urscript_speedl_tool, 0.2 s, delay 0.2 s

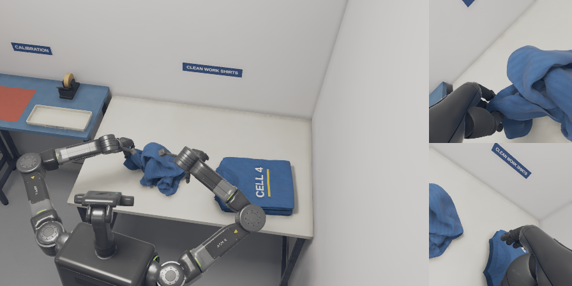R -36 1363 1027, 0 100 0, 31 0 95, 96, tips 15 -12 123, 21 106 124, 4 106 125, -13 107 122, -28 104 102. L -338 1524 1212, 0 100 0, -31 0 -95, 0, tips 21 -65 114, 21 -85 129, 4 -42 122, -12 -69 122, -28 -72 109. Base. Camera 2444, 3 76 65, 100 -4 0

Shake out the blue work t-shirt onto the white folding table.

speedl(in_tool([0.000, 0.000, 0.000, 0.00, 0.00, 0.00]), a=5) # right
rq_move(0) # right
set_thumb([0.000, 0.000, 0.000]) # right
set_index([0.000, 0.000, 0.000]) # right
set_middle([0.000, 0.000, 0.000]) # right
set_ring([0.000, 0.000, 0.000]) # right
set_little([0.000, 0.000, 0.000]) # right
speedl(in_tool([0.021, -0.016, -0.177, 0.34, 0.00, 0.07]), a=5) # left
rq_move(255) # left
set_thumb([0.000, 0.000, 0.000]) # left
set_index([0.000, 0.000, 0.000]) # left
set_middle([0.000, 0.000, 0.000]) # left
set_ring([0.000, 0.000, 0.000]) # left
set_little([0.000, 0.000, 0.000]) # left
set_base([0.000, 0.000, 0.00])
